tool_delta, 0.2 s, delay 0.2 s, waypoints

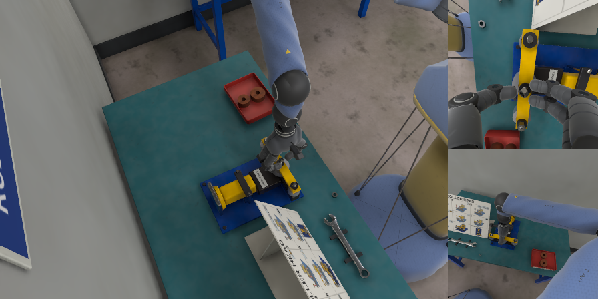R 96 1062 575, 0 100 -1, -90 0 -43, 20, tips 0 -22 159, 15 20 160, -15 21 160. Base. Camera 1182, -7 86 51, 100 8 0

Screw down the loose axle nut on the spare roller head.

R499500488500500500511t500495501i500507501m500506500 B500500500
